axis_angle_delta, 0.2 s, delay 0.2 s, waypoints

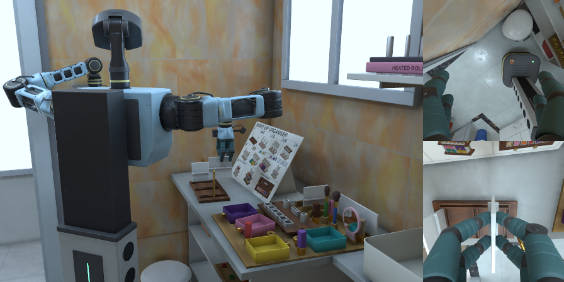R 473 -207 165, 0 -1 -100, -82 -57 0, 0, tips 19 -8 131, 19 8 132, -19 8 131, -19 -9 131. L 354 335 329, 0 0 -100, 0 -100 0, 112, tips 19 66 131, 19 -66 131, -19 -66 131, -19 66 131. Base. Camera -952 -696 568, 91 35 -21, 36 -93 -1

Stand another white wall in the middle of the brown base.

right position: 1.5 6.0 -2.9; rotation: 0.25 0.14 0.96 1.6; gripper: 0.0; thumb: 0.0 1.4 -0.7; index: 0.0 -2.1 -1.1; middle: 0.0 -1.9 -1.0; ring: 0.0 1.8 -0.9
left position: 0.0 0.0 0.0; rotation: -0.91 -0.41 0.08 0.1
base: 0.0 0.0 0.0
